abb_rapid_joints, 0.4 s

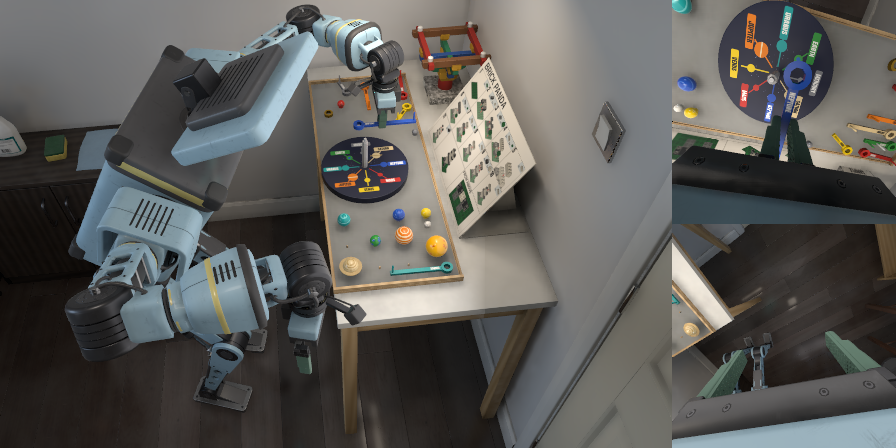R joints 12 124 32 102 123 -92 28, 445 -400 319, 0 0 -100, 0 -100 0, 110. L joints 121 67 -81 109 -86 99 -122, 473 368 168, -1 0 -100, -28 96 0, 11. Torso joints 351. Base. Camera 606 -919 1299, -13 62 -77, 98 18 -3
T_ROB_R: MoveAbsJ [12.2,123.7,32.1,102.2,123.0,-91.9,27.7], vmax, fine, tool0;
T_ROB_R: g_MoveTo 110.0;
T_ROB_L: MoveAbsJ [121.1,67.4,-80.8,108.7,-86.3,99.3,-122.1], vmax, fine, tool0;
T_ROB_L: g_MoveTo 10.9;
Set_torso [351.4];
Set_base [0.0,0.0,0.0];

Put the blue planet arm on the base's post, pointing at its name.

T_ROB_R: MoveAbsJ [12.3,123.7,32.1,102.2,123.0,-91.9,27.6], vmax, fine, tool0;
T_ROB_L: MoveAbsJ [119.7,62.3,-81.3,105.8,-88.0,97.5,-120.3], vmax, fine, tool0;
T_ROB_L: g_MoveTo 7.5;
Set_base [0.0,0.2,0.0];
